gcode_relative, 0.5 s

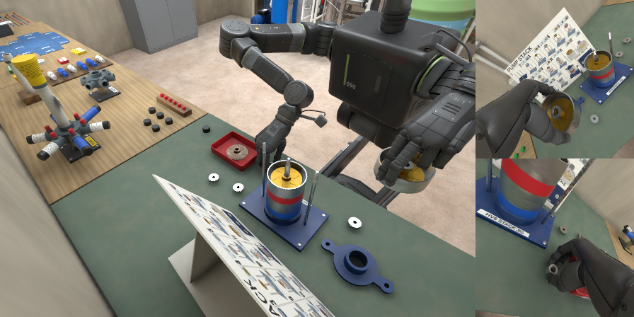R 448 -15 16, 0 0 -100, 100 6 0, 13, tips 15 34 124, 24 62 125, 6 61 125, -10 40 63, -21 39 57. L 405 299 244, 0 0 -100, -100 2 0, 84, tips 15 2 125, 23 -99 126, 6 -96 126, -10 -43 56, -22 -42 50. Camera 818 417 583, -36 -63 -69, -84 54 -5

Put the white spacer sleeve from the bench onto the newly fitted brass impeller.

T1 G91 G1 X5.4 Y10.8 Z64.3 A0.0 B0.0 C1.0 S0.0
T1 M100 (middle) 0.2 -1.5 -0.6
T1 M100 (ring) 0.2 -0.2 -3.5
T1 M100 (little) -0.1 0.1 -3.3
T2 G91 G1 X0.0 Y0.0 Z0.0 A0.0 B0.0 C0.0 S69.1
